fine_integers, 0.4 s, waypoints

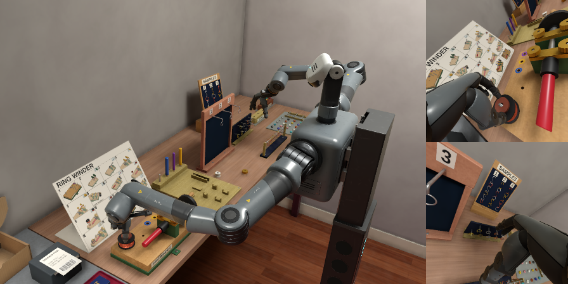R 501 -500 216, 1 1 -100, 86 -50 1, 96, tips 17 -11 122, 29 104 124, 6 105 125, -13 40 67. L 561 487 93, 0 -2 -100, -76 65 -1, 18, tips 16 -23 124, 25 -68 125, 6 -45 64, -14 -43 56. Base. Camera -242 1338 1069, 42 -78 -47, -87 -50 4
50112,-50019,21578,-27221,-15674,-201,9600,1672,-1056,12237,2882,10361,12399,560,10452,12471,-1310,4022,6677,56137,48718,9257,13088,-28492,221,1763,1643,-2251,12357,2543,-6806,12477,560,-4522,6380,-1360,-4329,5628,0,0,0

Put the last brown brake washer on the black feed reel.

50145,-50048,21547,-27218,-15671,-199,9573,1685,-1046,12242,2892,10363,12397,560,10455,12500,-1322,4046,6599,56076,48827,9047,13092,-28512,284,235,1946,-3833,12042,2448,-5356,12079,560,-4524,6371,-1350,-4333,5619,1,0,-3
